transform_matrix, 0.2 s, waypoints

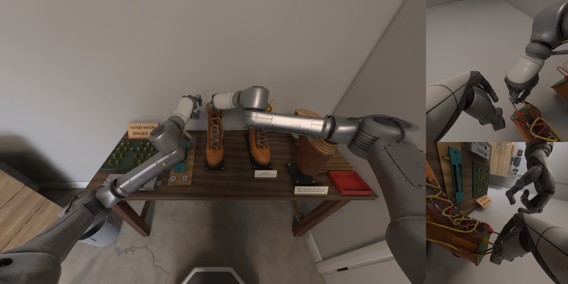R 776 -29 285, 90 8 -43, -9 100 -1, 0, tips 19 47 123, 19 61 125, 7 48 70, -11 45 62. L 699 57 303, 81 -33 -49, -46 17 -87, 5, tips 17 -35 122, 18 -67 124, 7 -46 80, -11 -43 72. Base. Head 0 42. Camera 140 0 611, 74 0 -67, 0 -100 0
right matrix: -0.429 -0.088 0.899 0.776 -0.044 0.996 0.076 -0.029 -0.902 -0.007 -0.431 0.285; gripper: 0.000; thumb: 0.019 0.047 0.123; index: 0.019 0.061 0.125; middle: 0.007 0.048 0.070; ring: -0.011 0.045 0.062
left matrix: -0.373 -0.460 0.806 0.699 -0.928 0.175 -0.330 0.057 0.011 -0.870 -0.492 0.303; gripper: 0.005; thumb: 0.017 -0.035 0.122; index: 0.018 -0.067 0.124; middle: 0.007 -0.046 0.080; ring: -0.011 -0.043 0.072
base: 0.000 0.000 0.000
head: 0.000 0.732

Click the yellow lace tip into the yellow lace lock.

right matrix: -0.429 -0.088 0.899 0.775 -0.043 0.996 0.076 -0.029 -0.902 -0.006 -0.431 0.281; thumb: 0.020 0.054 0.120; index: 0.020 0.053 0.121
left middle: 0.007 -0.047 0.080
